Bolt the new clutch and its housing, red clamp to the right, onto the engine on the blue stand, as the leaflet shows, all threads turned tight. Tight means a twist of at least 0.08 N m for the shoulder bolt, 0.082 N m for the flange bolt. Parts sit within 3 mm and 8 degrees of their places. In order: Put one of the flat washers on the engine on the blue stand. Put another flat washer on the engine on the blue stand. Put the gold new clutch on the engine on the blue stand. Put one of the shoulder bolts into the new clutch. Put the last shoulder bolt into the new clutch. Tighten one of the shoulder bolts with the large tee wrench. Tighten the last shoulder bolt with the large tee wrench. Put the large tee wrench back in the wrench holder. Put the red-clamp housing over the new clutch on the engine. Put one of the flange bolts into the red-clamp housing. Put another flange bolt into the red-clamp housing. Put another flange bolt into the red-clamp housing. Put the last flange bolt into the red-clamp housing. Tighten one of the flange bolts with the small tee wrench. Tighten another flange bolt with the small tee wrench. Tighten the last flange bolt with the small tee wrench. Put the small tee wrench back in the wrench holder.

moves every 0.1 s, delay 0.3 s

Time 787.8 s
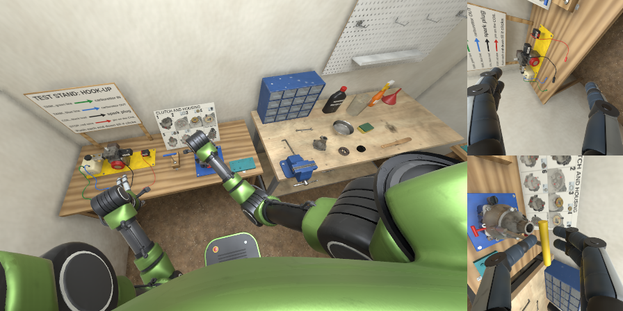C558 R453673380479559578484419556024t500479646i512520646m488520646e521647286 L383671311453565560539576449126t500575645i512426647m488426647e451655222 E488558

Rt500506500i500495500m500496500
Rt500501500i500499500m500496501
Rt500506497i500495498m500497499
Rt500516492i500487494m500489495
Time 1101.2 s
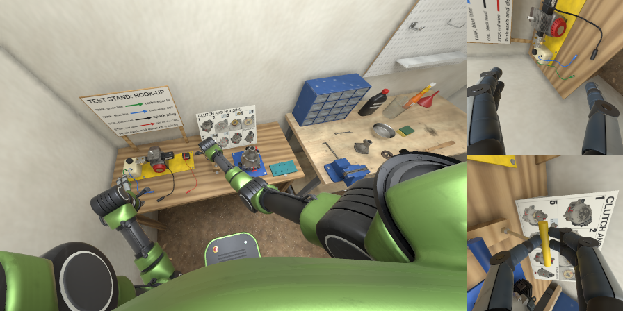C558 R459707397484561578487421559008t500487644i512511645m488512646e519641297 L383671310453565560539576449126t500575645i512426647m488426647e451655222 E488558

Rt500498500i500503500m500503500
Rt500497500i500504500m500504500
hold
Rt500497500
hold
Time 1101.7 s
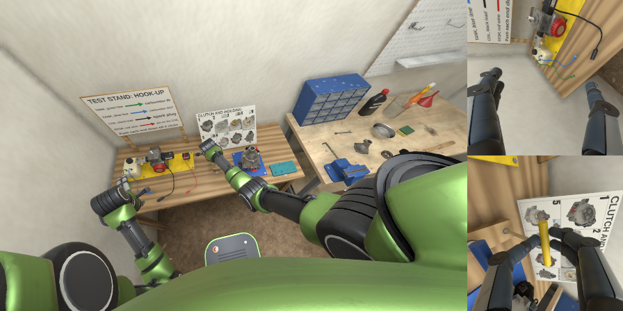C558 R459709397484561578487421559013t500484645i512514646m488514646e518641297 L383671310453565560539576449126t500575645i512426647m488426647e451655222 E488558

hold
hold
Rt500499499
hold
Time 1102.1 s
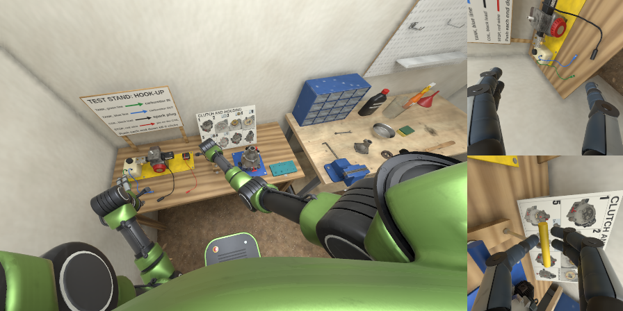C558 R459708397484561578487421559019t500481645i512517646m488517647e518641298 L383671310453565560539576449126t500575645i512426647m488426647e451655222 E488558

hold
hold
R502497495
R503493491
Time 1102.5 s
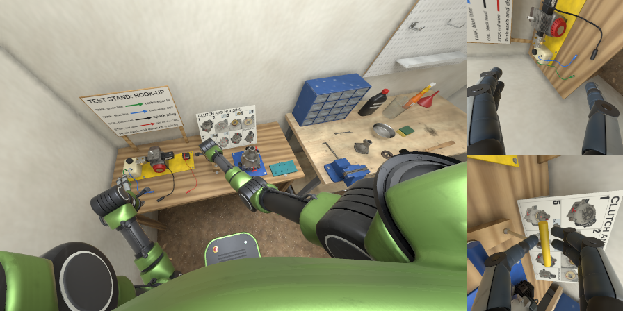C558 R459708397484561578487421560019t500481644i512517646m488517647e518641298 L383671310453565560539576449126t500575645i512426647m488426647e451655222 E488558

R504484487
R504477485t500500501
R503475487i500501500m500502500
R502479490t500500501i500502500
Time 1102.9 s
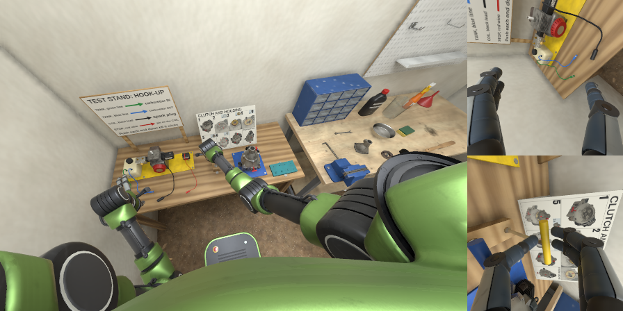C558 R460707395484561577486421560020t500480644i512517646m488517647e519642296 L383671310453565560539576449126t500575645i512426647m488426647e451655222 E488558

R502487494t500499501m500502500
Ri500502501
R501497499m500501500
hold
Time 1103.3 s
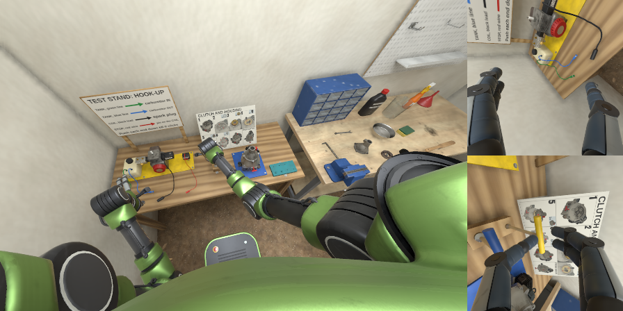C558 R460700391484561578487421559022t500480645i512519646m488519647e522645292 L383671311453565560539576449126t500575645i512426647m488426647e451655223 E488558

hold
hold
hold
R502495493
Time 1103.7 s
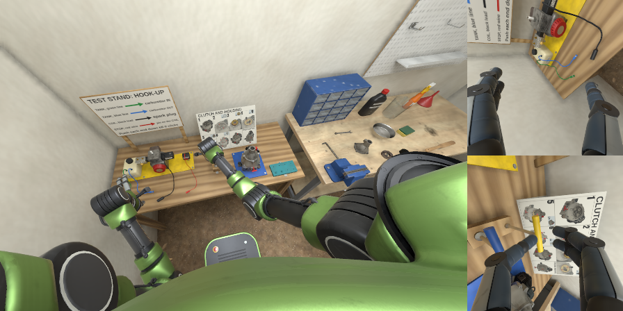C558 R461699391484561578487421559024t500479645i512520647m488520647e522645291 L383671310453565560539576449126t500575645i512426647m488426647e451655222 E488558

R504490487t500496500i500504500m500504500
R506481475t500487500i500513500m500513500
R508473466
R510467458
R510464456
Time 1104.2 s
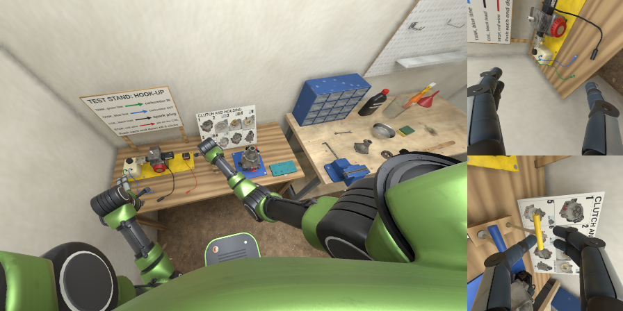C558 R461696387484561578487421559032t500475645i512524647m488524647e524647288 L383671310453565560539576449126t500575645i512426647m488426647e451655222 E488558

R509468461
R507475469m500501500
R505485481
hold
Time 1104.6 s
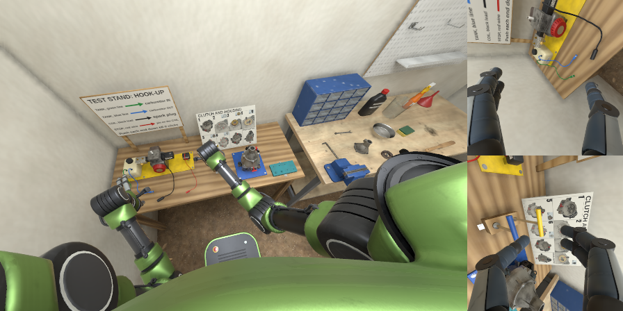C558 R464686375484561578487421559049t500466645i512533647m488532647e528651281 L383671310453565560539576449126t500575645i512426647m488426647e451655223 E488558

hold
hold
hold
hold
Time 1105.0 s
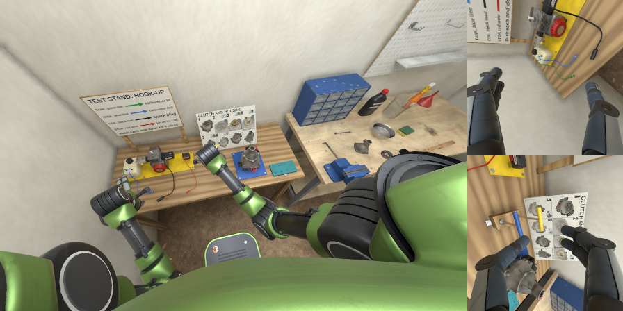C558 R465681369484561578487421559050t500466645i512533647m488533647e531652276 L383671311453565560539576449126t500575645i512426647m488426647e451655223 E488558

hold
hold
hold
hold
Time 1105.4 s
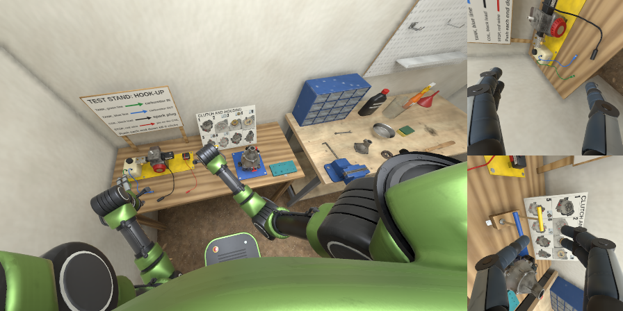C558 R465681369484561578487421559050t500466645i512533647m488533647e531652276 L383671311453565560539576449126t500575645i512426647m488426647e451655223 E488558

hold
hold
hold
hold
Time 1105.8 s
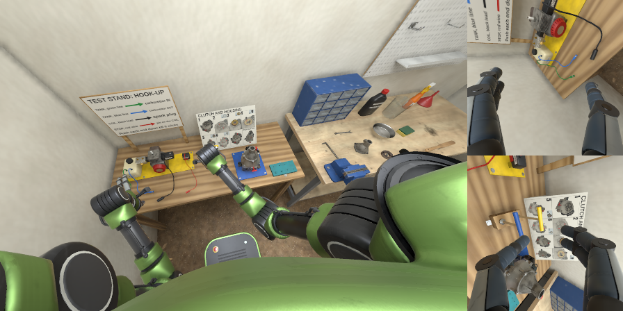C558 R465681369484561578487421559050t500466645i512533647m488533647e531652276 L383671311453565560539576449126t500575645i512426647m488426647e451655223 E488558

done
